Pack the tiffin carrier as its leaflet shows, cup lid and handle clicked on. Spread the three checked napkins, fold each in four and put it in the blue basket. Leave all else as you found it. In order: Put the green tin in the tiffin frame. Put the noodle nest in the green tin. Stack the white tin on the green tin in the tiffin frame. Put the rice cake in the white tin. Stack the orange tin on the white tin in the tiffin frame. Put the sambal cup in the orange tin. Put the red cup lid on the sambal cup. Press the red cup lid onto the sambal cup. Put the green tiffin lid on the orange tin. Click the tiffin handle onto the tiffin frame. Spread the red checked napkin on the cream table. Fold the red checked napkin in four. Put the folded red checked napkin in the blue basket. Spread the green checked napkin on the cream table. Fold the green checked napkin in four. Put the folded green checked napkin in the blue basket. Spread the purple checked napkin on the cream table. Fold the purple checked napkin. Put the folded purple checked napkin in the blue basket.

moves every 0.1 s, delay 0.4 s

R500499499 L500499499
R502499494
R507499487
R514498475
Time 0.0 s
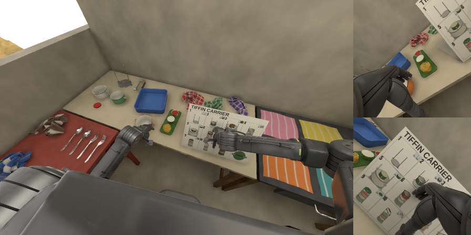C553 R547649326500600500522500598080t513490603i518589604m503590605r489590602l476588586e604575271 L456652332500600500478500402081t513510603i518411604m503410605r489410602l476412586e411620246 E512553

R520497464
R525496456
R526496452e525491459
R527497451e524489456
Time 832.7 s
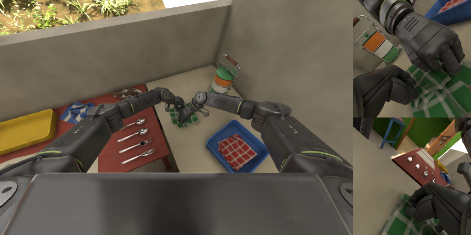C560 R507664339498600500406498467000t514535603i519548605m504547604r492536547l482535543e573588300 L500664362500600501405501467000t514466603i519453605m505455604r491464547l482465542e433592303 E500560

hold
hold
L500499499500501500500
hold
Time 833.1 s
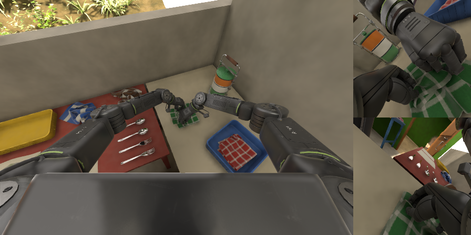C560 R507666339498600500406498467000t514535603i519548605m504547604r492536547l482535543e572589300 L500666362500600501405501467000t514466603i519453605m505455604r491464547l482465542e435593302 E500560

hold
hold
hold
R500500499 L499499498
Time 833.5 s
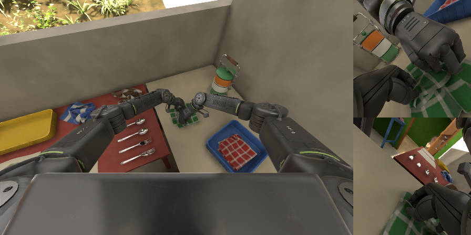C560 R507666339499600499406499467000t514535603i519548605m504547604r492536547l482535543e572588300 L500666362500600501405501468000t514466603i519453605m505455604r491464547l482465542e435593302 E500560

R500501499 L499500498
R500502499 L499501498
hold
R500501499 L500501499
L500501499
L500501499
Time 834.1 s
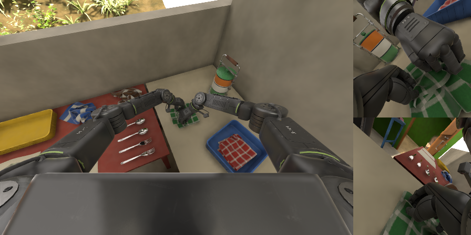C560 R507667339499600499406499467000t514535603i519548605m504547604r492536547l482535543e572589300 L500666362500600501405500468000t514466603i519453605m505455604r491464547l482465542e435593302 E500560

L500501499
hold
hold
hold
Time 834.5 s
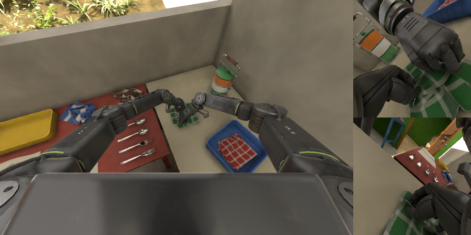C560 R507667339499600499406499467000t514535603i519548605m504547604r492536547l482535543e572589300 L500667362500600501405501468000t514466603i519453605m505455604r491464547l482465542e436594302 E500560

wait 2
R499501499t500510496i499493498m500494497r500500501 L498500498t500488495i499508497m499506497r500500501l500500501
R498501498t500503499i500497499m501499499r500500503l500500502 L497500498t499495498i500504499m500501499r500501503l500500502
R497501498t499492501i500504500m501506500r500498507l501498506 L496500498t498506500i500495500m500493500r500502507l500501504
R496501497t499489502i500507501m501508501r500499504l500499504 L496500498t498510501i500493500m501491501r500501505
Rt499488502i500507501m500508501 L497500498t498511501i500492500m500491501l500501503
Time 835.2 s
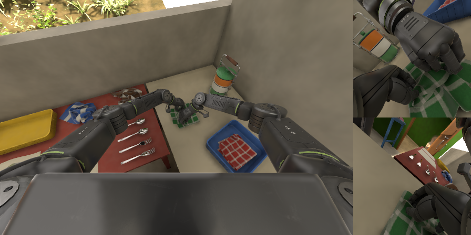C560 R507667339499600500406499467000t514535603i519548605m504547604r492536547l482535543e571589301 L500667362500600500405501468000t514466603i519453605m505455605r491464547l482465543e436594302 E500560

Rt499489501i501505500r500500502l500500501 L498500498t499510502i501493501r500500502
R499500499t499491501i501503500
Rt499492501l500500501 Lt500506501i500497500m500498500r500500502l501500501
Ri500500501r500500502l500500501 Ll501500501
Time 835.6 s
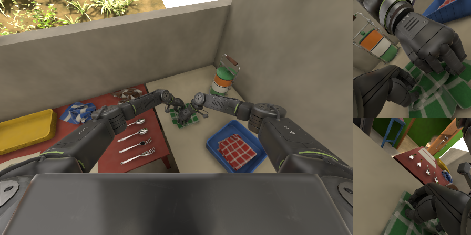C560 R506667339499600499406499467012t513528604i519553605m506553605r492534552l482534547e571589300 L499667362500600501405501468013t513473604i519447605m505447605r491466553l481466547e435594302 E500560

Rt500503500i499498500m500499500 Li500498500r500500501
Rt501511497i499495498m500495498r500500499l501500500 Lt500501500l500501502
Rt502518495i499492497m500492497r500500497l500500498 Lt501492498i500503499m500503499r500500499l500501501
Rt501514496m500494498l501500498 Lt502485496i499507498m500507498r500500497l500500498
Rt500506498i500497499r500500498l500500498 Lt502483495i499508498m500508497l501500498
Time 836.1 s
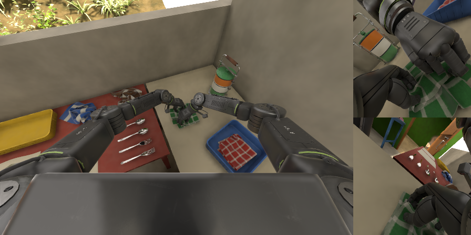C560 R506667339499600499405499467020t513522604i520556606m505556605r492534555l482533549e571589301 L499667362500600501405500468020t512477604i520443605m505445605r491466555l482466548e435594302 E500560

Rt499500500i500499500r500500498l501500498 Ll501499498
R500500499t499498501i500501501m500501501r500500498 Lt500495498m500503499r500500498l501499498
Rt499496502r500500498l500500498 Lt499500500i500501500m500500501r500500498
Ri500501501m500502501 Lt499502501
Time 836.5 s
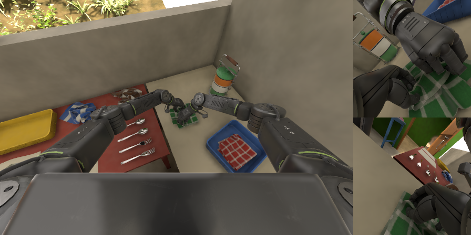C560 R506667339499600499406499467001t514535601i519549603m505549603r492534553l482533547e571589300 L499667361500600500405500468007t514467602i519447604m505449604r491466553l482467548e435594302 E500560

R498500498t500495501i500503501m500503501r499500500l500500501 L498499498t499505502i500499501m500498501r500500501l501500500
R497500498t500493502i501504501m500505502r499500503l500499502 L497499498t499510503i501496501m500495501l501501502
R497499498t500487502i501509501m500509502r500500503l500499504 L496499498t499516503i501492502m500490502l500501503
R497499498t499491501i501505500m500505501 L496500497t500510502i501496501m500495501r500500502
R497500498t499486501i500509500m500510501r500500502l500500502 L496500497t500514501i500491501m500492501l500501502
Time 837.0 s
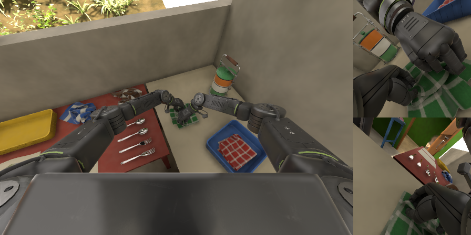C560 R506667339499600499406499467005t513532603i519550604m505550604r492534550l482533545e571589300 L499667361500600501405501468002t514464601i519449604m505451604r491466551l482466546e435594302 E500560

R496500498t499492500i500502500m500504500l500500501 Lt500508500i500495500m500497500r500500502
R496500498t500488500i500506500m500509500r500500502l500500501 L496500498t500514500i500490500m500491500r500500502l500500501
R496500498t500491500i500502500m500504500 L496500498t500508500i500495500m500496500l500500501
R497500498t500487500i500507500m500507500 L496500497t500513500i500490500m500491500
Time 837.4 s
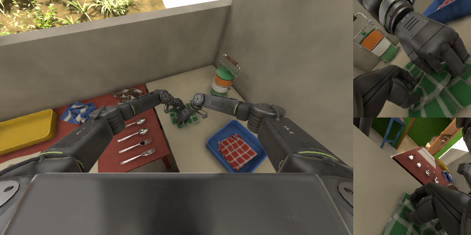C560 R505667339499600499405499467020t513523604i520557605m505556605r492534553l482532549e571589301 L498667361500600501405501468020t513476604i520444605m505444605r492466553l482467548e433594302 E500560

R497500498t500491500i500504500m500502500 L496500497t499509500
R497500498t500490500i500506500m500505500 Lt499511500i500491499m500491500
Ri500503500m500504500 L497501498t500508500m500493500
Rm500505500 Lt500506500i500497500
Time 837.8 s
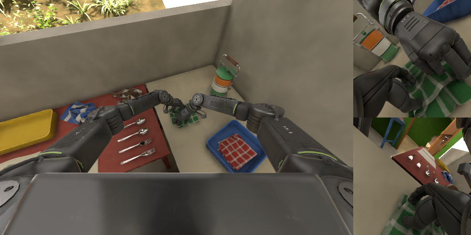C560 R504667338499600499406499467037t513513604i520562605m505564605r492534555l482532550e570589301 L497667361500600501405501468037t513486604i520436605m505437605r492466555l482467550e432594301 E500560

Rt500498500m500502500 Lt500493500i500504500m500502500
Rt501507500i499497500m500496500 Lt501484499i500509500m500508499r500500498l500500498
Rt501516500i499493500m500492499r500500498l501501498 Lt501477498i499512500m500512499l501500498
Rt501522498i499491499m500490498 L499500499r500500497
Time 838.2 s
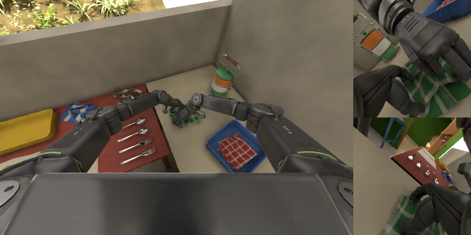C560 R503667338499600500406499467052t512504604i520568605m505570605r492534555l482532550e570589301 L496667360500600501405501468055t513495604i520426605m505428605r492466555l482467550e431594301 E500560

Ri500492499m500492498r500500497 Li500506500m500506500l501499498
Rt500510498i500494499m500494499l500500498 Lt500496500i500505500m500504500r500500498l501500498
Rt500501500m500497501r500500498 Lt500502501i500503500r500500498l500500498
Rt500497501i500499500r500500498l500500498 Lt500504501m500502501r500500498l500500498
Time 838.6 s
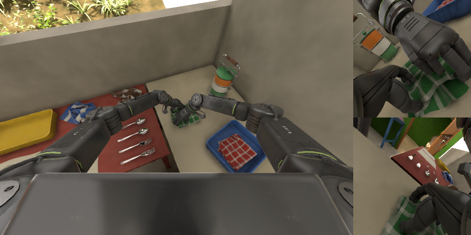C560 R503667338499600500405499467040t513512604i519564605m505565605r492534554l482533549e570589301 L496667361500600500405500468031t513480603i519436605m505437604r492466554l482467548e431594301 E500560

Ri500499501m500499501r500500498l500500498 Lt500503501i500502500
Rr500501499l500501499 Lr500499499l500499500
R500500499t500498501 Lt500502501r500499501
Rm500499500r500501501l500500501 Ll500500502
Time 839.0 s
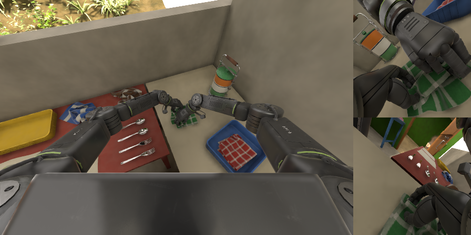C560 R503667338499600499406499467021t513523603i519557604m505558604r492534551l482533546e570590301 L496667360500600501405501468021t513475603i519440605m505442605r492466551l482467546e431594301 E500560

Rt500498501r500500502l500499502 Lm500501500r500500502
R500497499l500500501 L500497498t500502500
R500490499t500496501i501503500m500502501r500500502l500500501 L500490499t500505500i501499500m500498500r500500502l500500501
R500483499t500494501i501506501m500505501r500499503l501499502 L500483499t500507500i501497500m500495500l500500501
R500478499t500495500i501507500m500506500l500499503 L501478499t500507500i500496500m500495500r500500502l500500501
R503479500i500504500r500500502l500499502 L503478499t500506500i500496500m500496500l500500501
R508482502t500494500i500506500m500507500l500500501 L508482502t500508500i500493500m500493500l500500501
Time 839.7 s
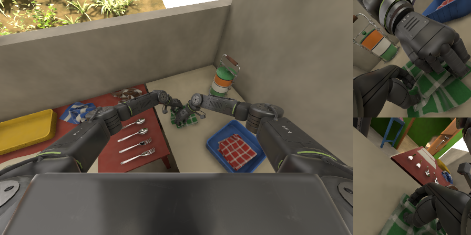C560 R503667338499600499406499467022t513522604i519556605m505556604r492534552l482534547e570589301 L495667360500600500405500468021t513476604i519442605m505443605r492466552l482467547e430594301 E500560

R513486504l500500501 L513486504r500500501l500500501
R516489505i500504500 L517488505m500496500
R517489506t500498500 L517489505r500501501
R517489506 L517489506l501500501
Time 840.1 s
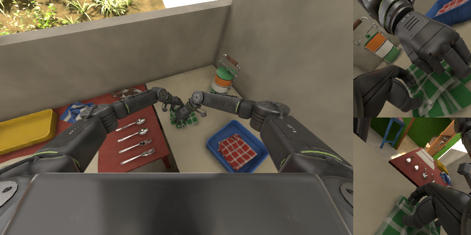C560 R503660338499600500405499467033t513516604i520563605m505562605r492534555l482532549e574586301 L496660360500600501405500468034t513484604i520437605m505437605r492466554l482467548e428591302 E500560

R517491506 L517490506
R517494506 L517493506
R518497507e504496500 L518496506
R518499507e503496500 L518498506
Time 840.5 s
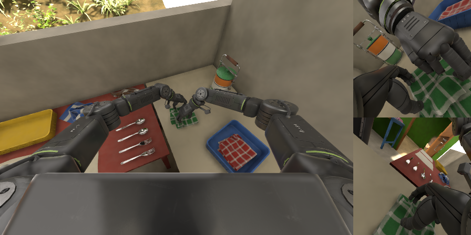C560 R508656340499600500406499467043t513512605i520567605m505567605r492534555l482532550e577584301 L501657362500600500405500468044t513489604i520432605m505432605r492466555l482467549e432589304 E500560

R518499507 L518499506
R518500506 L518499506
R515499505 L515499505
hold
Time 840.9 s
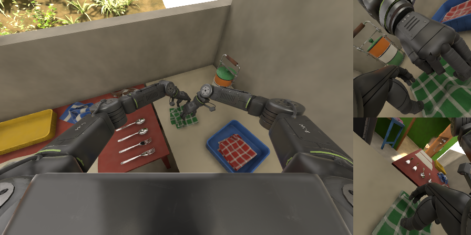C560 R514655342499600500406499467043t513511605i520567605m505567605r492534555l482532550e580582300 L507655365500600500405500468045t513489604i520432605m505432605r492467556l482467550e440588306 E500560

R504499501 L504499500
hold
hold
hold
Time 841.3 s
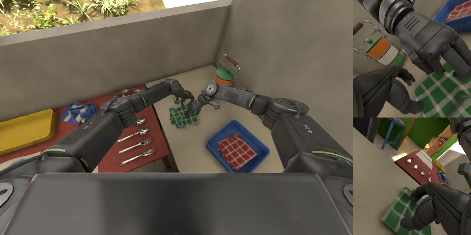C560 R520655345499600499406499467043t513511605i520567605m505567605r492534555l482532550e581582300 L513655367500600500405500468045t513489604i520432605m505432605r492467556l482467550e448587306 E500560

hold
R504499499500499500500 L493498495500493500500
R508499500 L486497491500487500500
R511499501500498500500 L481497488500482500500e459499501
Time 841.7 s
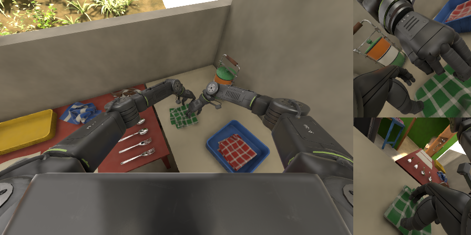C560 R521655345499600499406499467043t513511605i520567605m505567605r492534555l482532550e581582300 L514655368500600500405500468045t513489604i520432605m505432605r492467556l482467550e449587306 E500560

R512498501500498500500 L480497486500480499500e460497500
R512498501501497500500 L480498486500480499500
R513498501 L481498485500480499500
R513499501500497500500 L481498486500480500500
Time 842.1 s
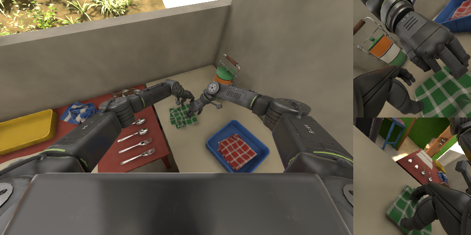C560 R523655345499600499406499466043t513511605i520567605m505567605r492534555l482532550e582582299 L510655366500600501410500457045t513489604i520432605m505432605r492467556l482467550e440588306 E500560

R513499501 L481498486499480500500
R512498501500498500500 L481498487499480500500
R512498501500498499500 L481497487500479500500
R509499501 L484499488500479500500
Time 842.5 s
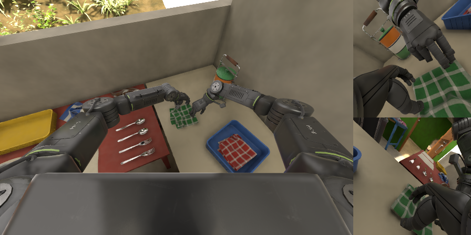C560 R527654346499600500407499463043t513511605i520567605m505567605r492534555l482532550e583582299 L504654362500600501422501438045t513489604i520432605m505432605r492467556l482467550e428587305 E500560

R507499500 L487501488500479500500
R504500500 L490503489500480500500
R503500500 L491503489500480500500
R503500499 L491502490500480500500e499510492
